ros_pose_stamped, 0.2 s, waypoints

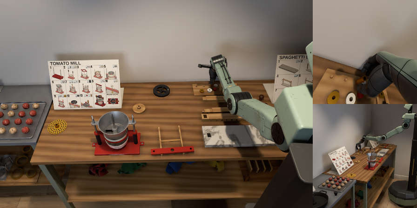R 874 124 869, 0 0 -100, 97 -25 0, 38, tips 20 27 149, 31 85 150, 8 85 150, -13 49 80. Base. Camera -423 375 1948, 70 7 -72, 8 -100 -2
pose: {position: {x: 0.8739, y: 0.1236, z: 0.8694}, orientation: {x: -0.790, y: -0.614, z: 0.002, w: 0.000}}
gripper: {position: 0.0384}
thumb: {thumb_x: 0.0196, thumb_y: 0.0273, thumb_z: 0.1489}
index: {index_x: 0.0306, index_y: 0.0849, index_z: 0.1498}
middle: {middle_x: 0.0083, middle_y: 0.0845, middle_z: 0.1501}
ring: {ring_x: -0.0132, ring_y: 0.0486, ring_z: 0.0800}
base: {forward: 0.0000, left: 0.0000, turn_left: 0.000}

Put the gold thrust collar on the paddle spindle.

pose: {position: {x: 0.8739, y: 0.1235, z: 0.8634}, orientation: {x: -0.790, y: -0.614, z: 0.001, w: 0.000}}
gripper: {position: 0.0380}
thumb: {thumb_x: 0.0195, thumb_y: 0.0273, thumb_z: 0.1489}
middle: {middle_x: 0.0076, middle_y: 0.0845, middle_z: 0.1497}
ring: {ring_x: -0.0132, ring_y: 0.0486, ring_z: 0.0804}
